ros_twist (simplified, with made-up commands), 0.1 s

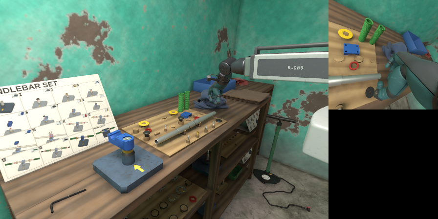R 619 8 97, -11 2 -99, 91 -40 -11, 23, tips 16 19 106, 16 78 105, 7 36 86, -8 31 78, -18 33 70. Base. Camera -53 769 433, 78 -51 -36, -55 -84 2

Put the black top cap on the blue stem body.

twist: {linear: {x: -0.022, y: 0.003, z: 0.002}, angular: {x: 0.07, y: -0.03, z: -0.69}}
gripper: {position: 0.024}
thumb: {thumb_x: 0.000, thumb_y: 0.000, thumb_z: 0.000}
index: {index_x: 0.000, index_y: 0.000, index_z: 0.000}
middle: {middle_x: 0.000, middle_y: 0.000, middle_z: 0.000}
ring: {ring_x: 0.000, ring_y: 0.000, ring_z: 0.000}
little: {little_x: 0.000, little_y: 0.000, little_z: 0.000}
cmd_vel: {linear: {x: 0.000, y: 0.000}, angular: {z: 0.00}}
